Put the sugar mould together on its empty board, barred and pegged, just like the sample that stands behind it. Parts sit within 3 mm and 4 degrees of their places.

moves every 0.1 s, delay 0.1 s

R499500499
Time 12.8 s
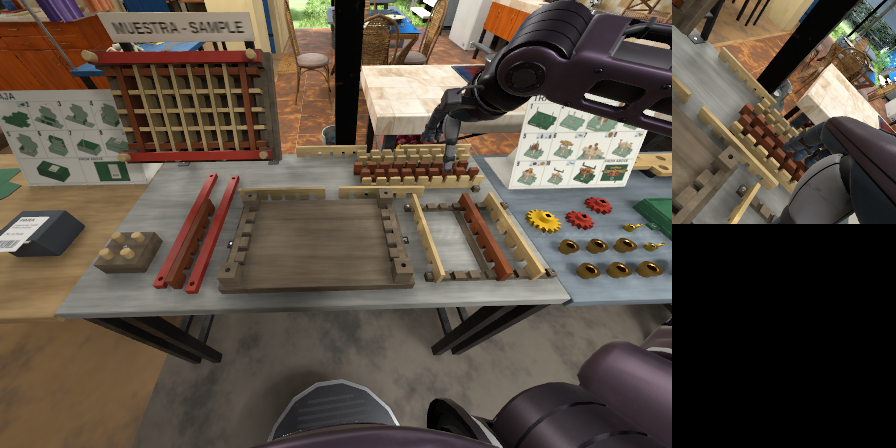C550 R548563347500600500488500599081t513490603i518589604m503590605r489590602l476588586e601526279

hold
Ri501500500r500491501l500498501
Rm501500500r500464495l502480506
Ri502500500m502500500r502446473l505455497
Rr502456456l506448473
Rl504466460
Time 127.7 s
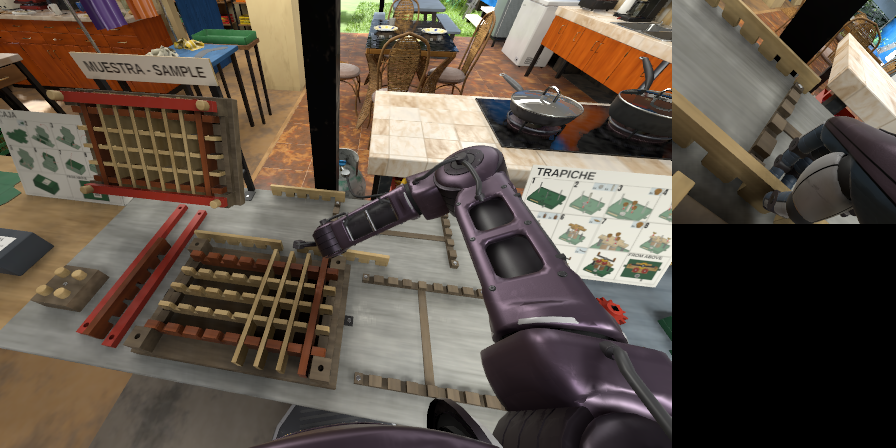C550 R499641345500600500517500599006t512531605i520549605m505549605r492534554l482533549e551557317

R499480499500500498500r500500498l501500498e499483501
R499468499500500497500r500500498
R498459499500500497500r500500498l500500498
R495459497500498497500
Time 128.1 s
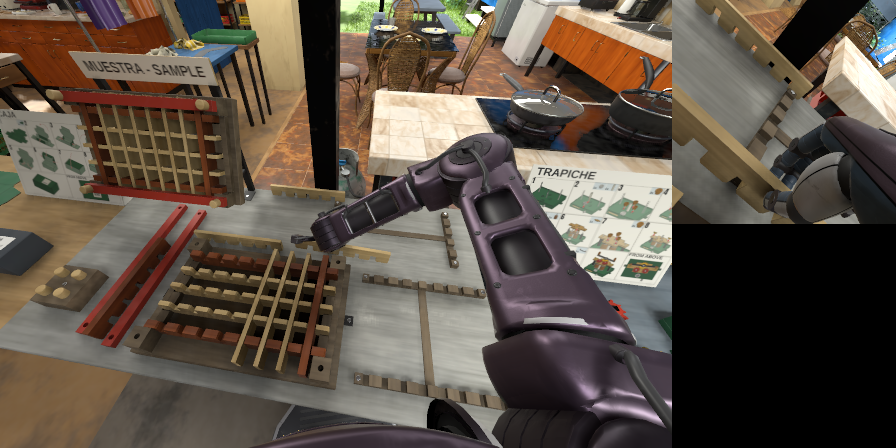C550 R499631345502600500517500599006t512531605i520549605m505549605r492534552l483533547e551549317

R490464493499495497500r500500498l500500498e494472498
R486474489499491497500e491474498
R483484486500486498500r500500498l500501498e492481498
R481491484500482499500e496490499
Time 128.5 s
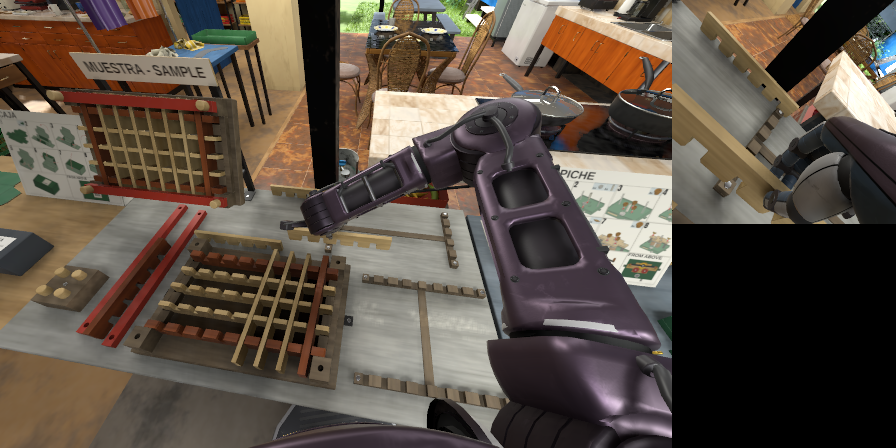C550 R496620343506600499510500599006t512531605i520549605m505549605r492534550l482533545e550541316

R477495482500481500500e494495500
R475497481500481500500r500501499l500501499e490496500
R475499481500482500500e490497500
R476499481500481500500e491498500
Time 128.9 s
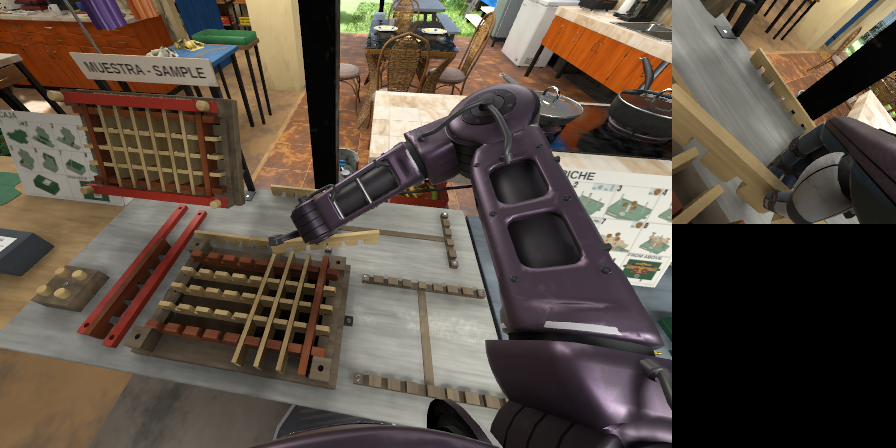C550 R488617336507600501484500599006t512531605i520549605m505549605r492534548l482534543e546537316

R476499482500481500500e490498500
R476500482500481500500t500511496r499501499e491502501
R476500481499482501500e495509502
R476500481499482501500e498514503
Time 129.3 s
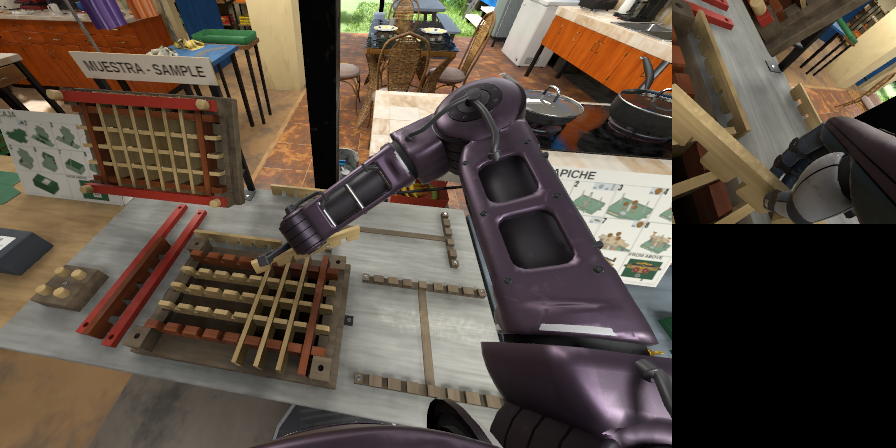C550 R478617329506600503458500591006t512531605i520549605m505549605r492535547l482535543e542537316

R477500482500481500500e498516503
R477499482500481500500e496516502
R476499481500481500500e492512501
R476499481500482500500e490505501
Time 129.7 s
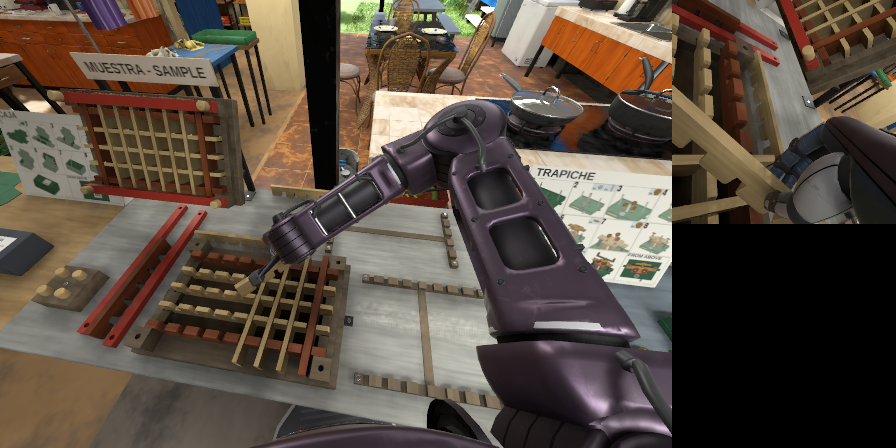C550 R468617321505600504435500576006t512531605i520549605m505549605r491536547l482535543e541543317

R476500481500481501500e487500500
R476500482500481501500
R477500482500482500500
R477499482500482500500
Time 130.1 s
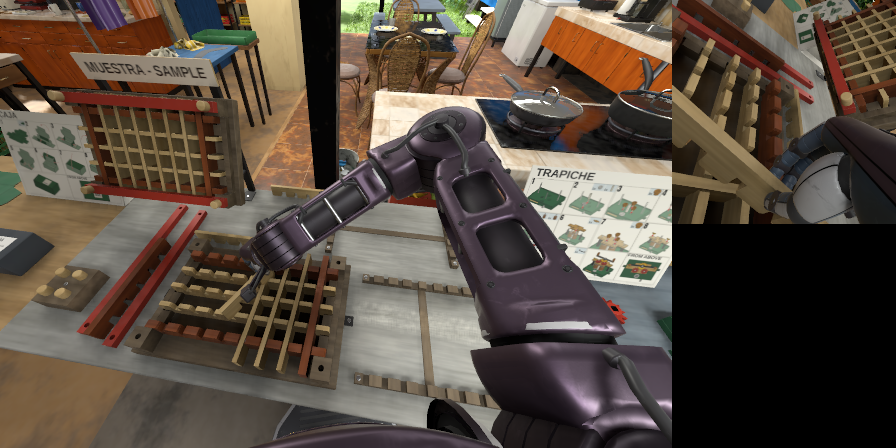C550 R459617314503600505417500556006t512531605i520549605m505549605r491536547l482535543e535544317

R476499481500481500500
R477500482500481500500
R477502482500482500500
R480505484500484501500
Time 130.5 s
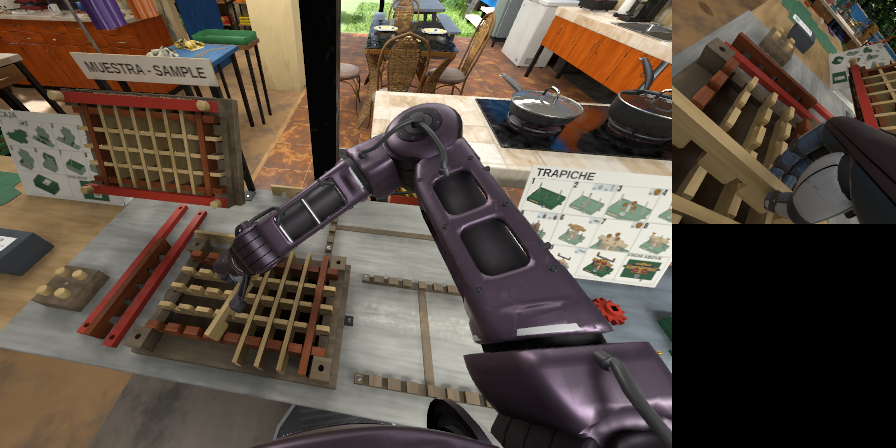C550 R449617307502600506405500532006t512531605i520549605m505549605r491536547l482535543e528543316

R486510489500489500500e489513499
R492511494500494500500e497516501
R497506497
hold
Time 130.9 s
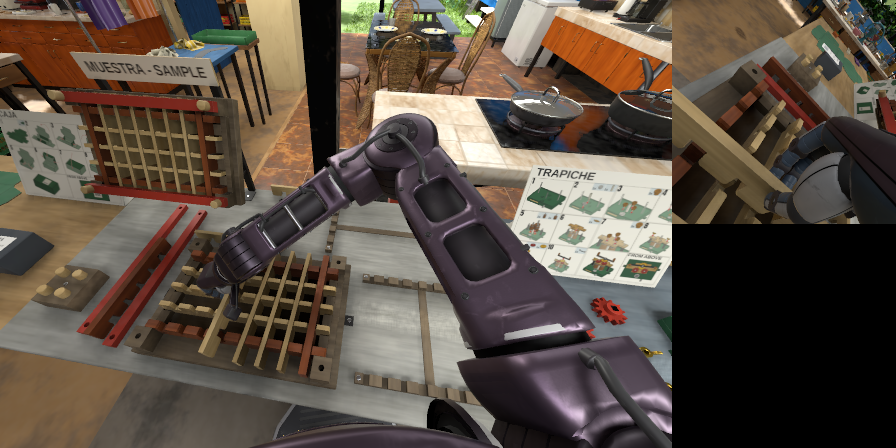C550 R443621302501600506401501515006t512531605i520549605m505549605r491536547l482535543e523546316

hold
hold
R501503499502501501500
R502508499503501503500
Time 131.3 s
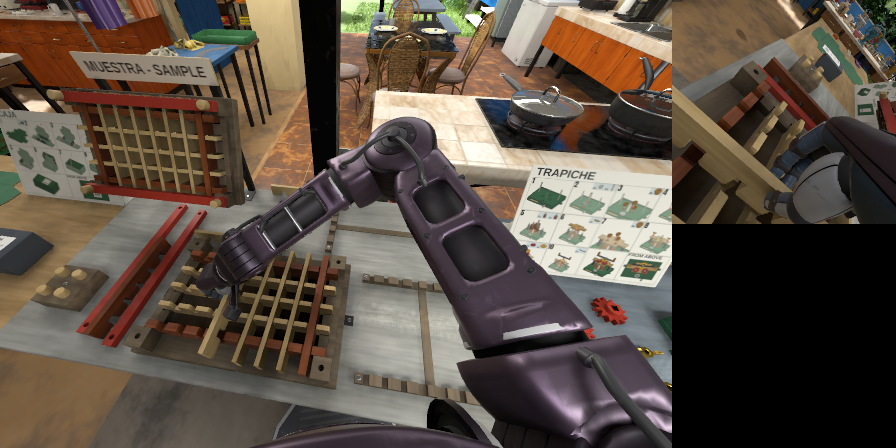C550 R443621302501600506401500515006t512531605i520549605m505549605r491536547l482535543e523547316

R501512499503501502500
R500515498503501501500
R499515498
R499513498502500500500
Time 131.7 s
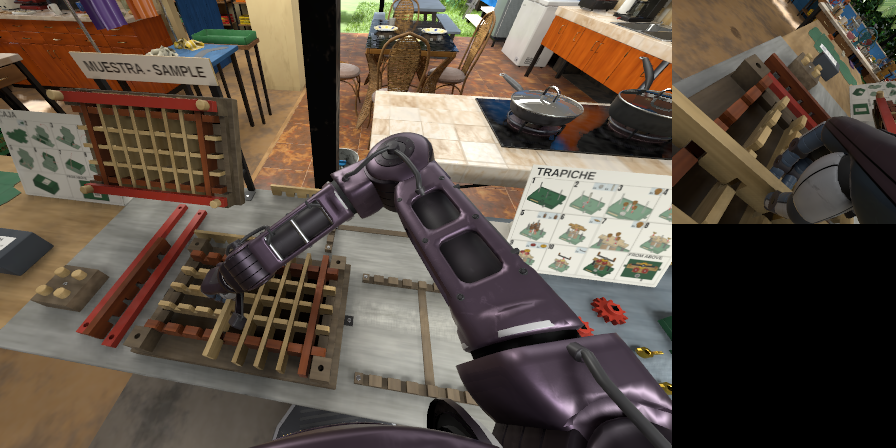C550 R443626302498599510401497517006t512531605i520549605m505549605r491536547l482535543e524555316

R500507499
hold
hold
hold
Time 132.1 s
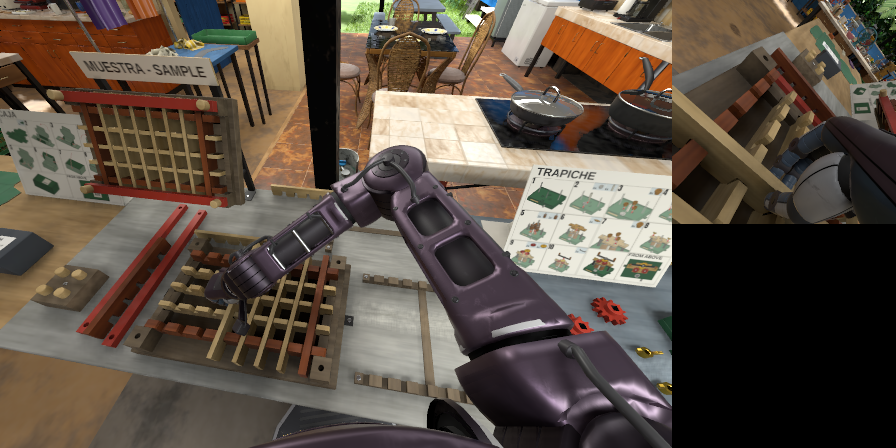C550 R443629302499599512401497516006t512531605i520549605m505549605r491536547l482535543e523557316

R499504500498500500500
R499508501496499500500
R500511501496499500500
R500511501497500500500
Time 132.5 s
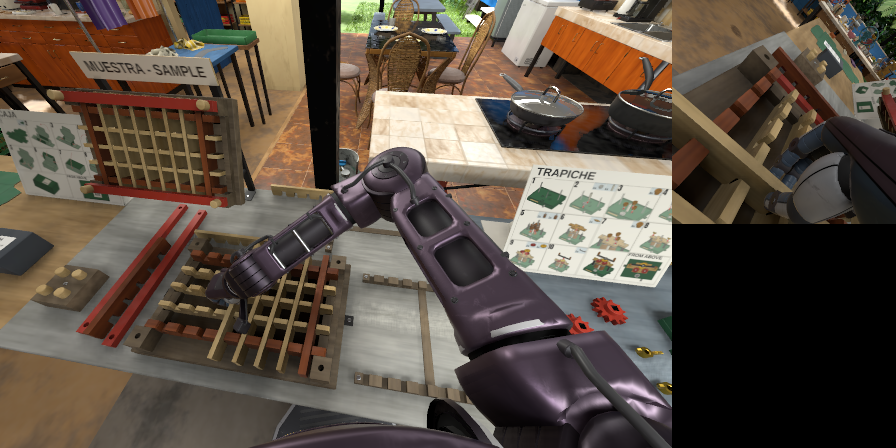C550 R443631302498600508401497516006t512531605i520549605m505549605r491536547l482535543e524558316

R500508500
hold
hold
Rt502511496
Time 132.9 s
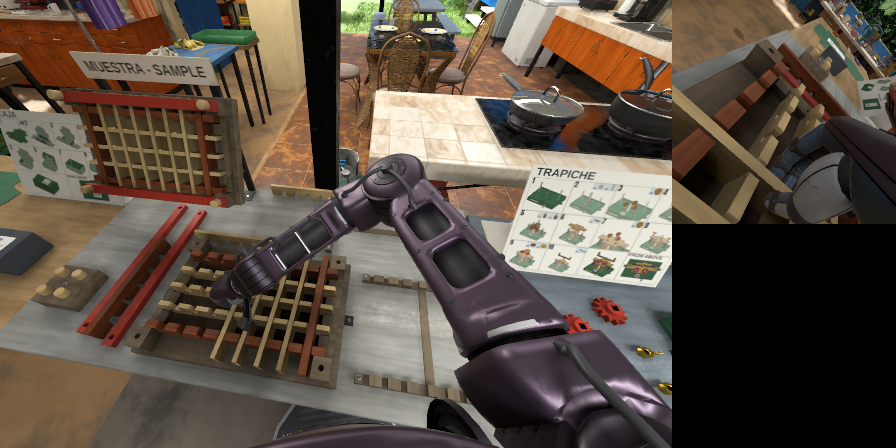C550 R443634302498600506401497516006t512531605i520549605m505549605r491536547l482535543e524560316

hold
Rt501506498i499497499m500497498
R500501499t499500500i500500501m500499500
Rt500498500i500502500m500502500
R500500499t500496500i500504500m500504500
R499494499t500493500i500507499m500506500r500500501l500500501
R499484499t501494500i500506500m500505500r501497503l500498504e499484501
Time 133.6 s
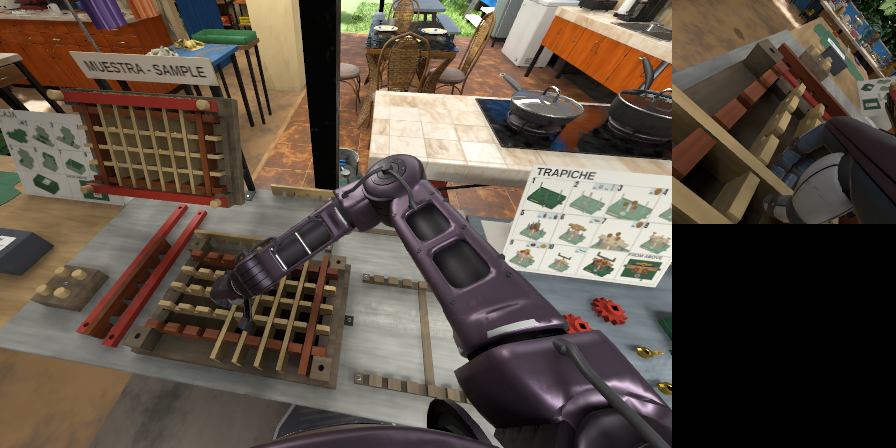C550 R443633302498600506401498516014t512526605i520553605m505553605r491536547l482535543e524560316

R499476499t501497500i500502500m500503500r500498505l500499503
R500474499r500499503l501499505
R500480499i500499500r500500502
R500490499r500501503l501499503
